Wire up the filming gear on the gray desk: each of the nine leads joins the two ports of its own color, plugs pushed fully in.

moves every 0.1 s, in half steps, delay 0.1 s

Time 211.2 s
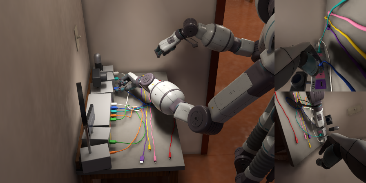C535 R528734681472581552411499454008t521538653i524578655m508554593e671724659 L462762633415553504508520402002t519457653i524426655m509445579e563720507

hold
hold
hold
hold
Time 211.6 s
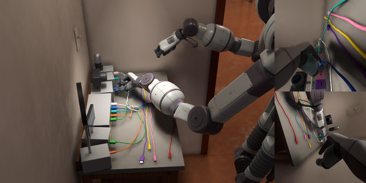C535 R528734681472581552411499454008t521538653i524578655m508554593e671724659 L462762633415553504508520402002t519457653i524426655m509445579e563720507

hold
hold
hold
Lt503481494
hold
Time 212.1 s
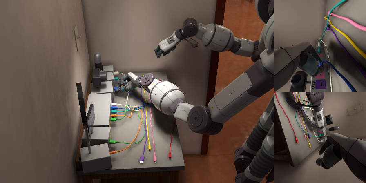C535 R528735681472581552411499454008t521538653i524578655m508554593e671724659 L462762633415553504508520402002t519457653i524426655m509445579e563720507

hold
hold
hold
hold
hold
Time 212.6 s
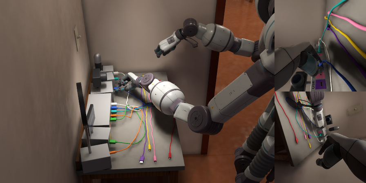C535 R528734681472581552411499454008t521538653i524578655m508554593e671724659 L462762633415553504508520402002t518457653i524426655m509445579e563720507

hold
hold
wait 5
L496496507496488501500t505477492i504523491
L495494515492478500500t506468487i506531486
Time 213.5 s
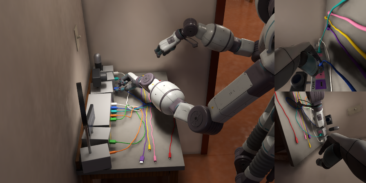C535 R528734681472581552411499454008t521538653i524578655m508554593e671724659 L462762633415553503508520402002t518457653i524426654m509445579e563720507

L494496513496482499500t506467486i505532485
L493500502504492501500i506532486
L491502495510498503500t508466486
L487502494510500501500
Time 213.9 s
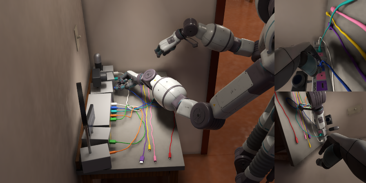C535 R528735681472581552411499454008t521538653i524578655m508554593e671724659 L461762635415553494518519404000t512456652i525428654m509445579e567721514

L485500495508500502500t513467487
L485502495
L487506496502500501500
hold
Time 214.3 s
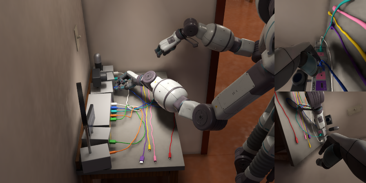C535 R529734681472580552411499454008t521538653i524578655m508554593e672724659 L461761635415553497518524405000t514457652i524428654m509445579e569723515

hold
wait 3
L490508497497500501500t513464485i506532485
L494510498496500501500t513463484i506534484
L492510498498502499500t514462483
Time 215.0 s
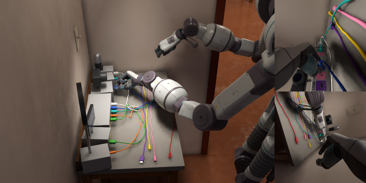C535 R529734681472580552411499454008t521538653i524578655m508554593e671724659 L461761635415553497518524405000t514457652i524427654m509445579e569723515

L490508497503502499500i506534483
L489508494504500499500
L485508495504500501500
L481508494504500501500
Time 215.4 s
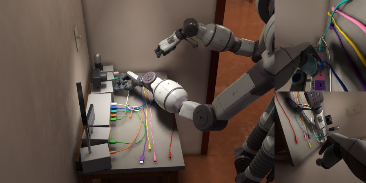C535 R529734681472580552411499454008t521538653i524578655m508554593e671724658 L461762635415553498518525405000t514456652i524427654m509445579e570723515

L479508493504500501500
L479508493
Lt512463484i507535483
hold
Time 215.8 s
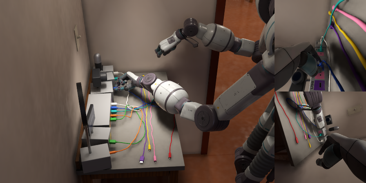C535 R529734681472580552411499454008t521538653i524578655m508554593e672724658 L461762635414552500517528406000t514457652i524428654m509445579e571724515

hold
L488506498501500498500t506480494i503518493
L494504500t501500500i499500500
L506504502494502500500t500501500i499500500
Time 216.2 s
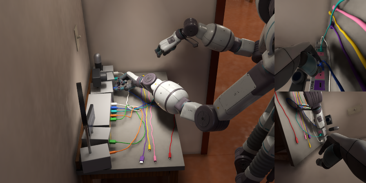C535 R529734681472580552411499454008t521538653i524578655m508554593e671724659 L461762635415552500517528406000t513457652i525427654m509445579e571724515

L518504503487504500500i499499500
L529502507482506498500t501500500
L536498507480506496500i500500499
L525498506486504498500t501501499i500498499
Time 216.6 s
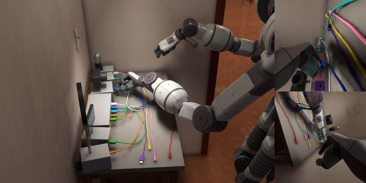C535 R528735681472581552411500454008t521538653i524578655m508554593e671724659 L464763635415552498515520403004t513460652i524425655m509445579e569723513

hold
L500502500t503503500m500500502
Lt508500501i500498501m500501514
Lt507497501i500501501
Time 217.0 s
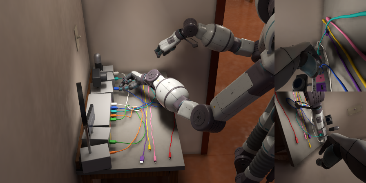C535 R528735681472581552411500454008t521538653i524578655m508554593e672724658 L467763636415553496514514402006t514461652i524423654m509445579e567722512

Lt504497501
Lt501497501i500504501
Lt500497500i500504500
Lt501496499i501505499
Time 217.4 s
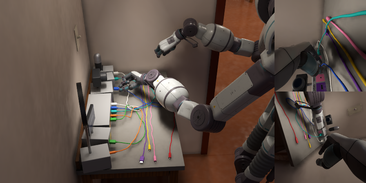C535 R528735681472581552411500454008t521538653i524578655m508554593e671724659 L467763636415553496514514402003t521458653i524424655m509446593e567722512

Lt502481494i503519493m500500497
Lt500499500i500501500m499500500
Lt501495498i501505498m500500499
Lt500499500i500502500m500500498
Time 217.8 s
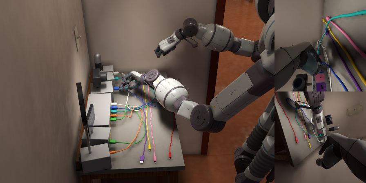C535 R528735681472581552411500454008t521538653i524578655m508554593e671724659 L467763636415553496514514402000t522452652i525432654m509446591e567722512

hold
L497500501m500500498
L493500502t500497499i500502499e487492500
L491498501m500500499e487490500
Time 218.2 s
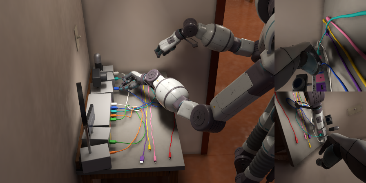C535 R528735681472581552411500454008t521538653i524578655m508554593e671724659 L467763636415553496514514402000t522453652i525432654m509446589e567722512

L488498498m500500499e491492501
L485502495m500500498e494494500
L481504494e492494500
L478504491i500503500e492494500
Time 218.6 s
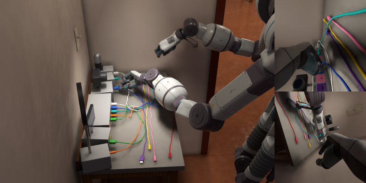C535 R529734681472580552411499454008t521538653i524578655m508554593e672724658 L466762636415553496514514402000t523453652i525432654m509445588e565720512

L473502492e489492501
L469504490m500500501e489492501
L466506487t498496499i501504498m500501500e489492501
L466506487t498495499i501505498m500500499e489492501
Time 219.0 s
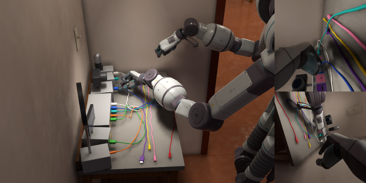C535 R529734681472580552411499454008t521538653i524578655m508554593e672724659 L465762636415553497513515402000t525452652i525433654m509445587e564720512

L468504488t498494499m500500498e491492501
L478504491t497494498i501507498m500499497e495494503
L485502495t497493498i501508497e499498502
L485502495t497492498i501509497e499498502
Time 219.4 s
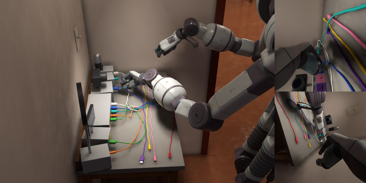C535 R529734681472580552411499454008t521538653i524578655m508554593e671724659 L465762636415553496513515402000t526451652i525432654m509445585e564720512

Li501510497m500500498e497498501
Lt497490497i501511496m500500498
Lm500500497
Lt497495498i501506498m500499497
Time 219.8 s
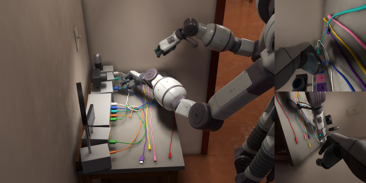C535 R529734681472580552411499454008t521538653i524578655m508554593e671724658 L465762636415553496514515402000t525451652i525432654m509445583e564720512

L486500491500502500500t497498499i501503499m500500498
L488498490500504500500t496499500i500502500
L492498491m500501501
Lm500500502
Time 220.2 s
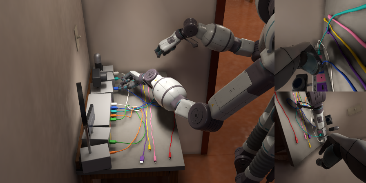C535 R528734681472581552411499454008t521538653i524578655m508554593e671724658 L465762636416554498512515402000t525452652i525432654m509445580e564720511

L491500495m500500502
Lt497499500i500501500m500500503
Lt497500500m500501503
Lm500501504
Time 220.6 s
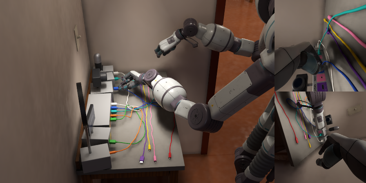C535 R528735681472581552411499454008t521538653i524578655m508554593e671724658 L466762636416554498512515402000t524452653i525432655m509445584e564720510

Lm500500503
L489500494m500500503
L485502493m500500503
L483502493i500499500
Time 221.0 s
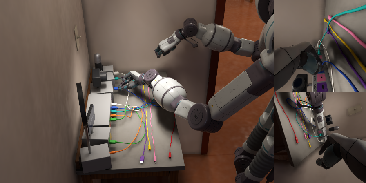C535 R529735681472581552411499454008t521538653i524578655m508554593e672724658 L466762636416554498512515402000t524453653i525432655m509446587e564720510

L482502492
Lm500500501
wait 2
L480502491
L478502491
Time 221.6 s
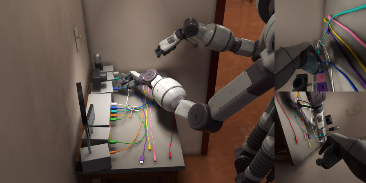C535 R529734681472580552411499454008t521538653i524578655m508554593e672724658 L466762636416554498511515402000t524452653i525432654m509446590e563720510

L476502488m500500501
L474502490
hold
L476504490
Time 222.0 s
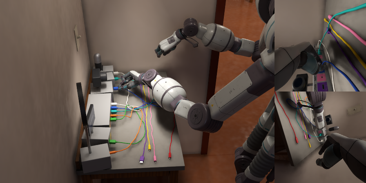C535 R529734681472580552411499454008t521538653i524578655m508554593e672724658 L465761635416553498511515402000t524452653i525432654m509446590e563719510

hold
hold
R493504496499502497500 L485506493t498500500
R490506493499504497500 L491504495500500500500t498502500i499497500
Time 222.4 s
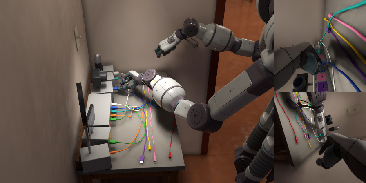C535 R529734681472581552411499454008t521538653i524578655m508554593e671724658 L465761635415553499511515402000t524453653i525432654m509446591e563719509

R488506490499504497500 L494504498t498506500i499493500m500500502
R489506488499504497500 L498502499t498508501i499491501
R490506491498504499500 L500502500t499508500i499491501
R492506491498504499500 Lt499505500i499494501
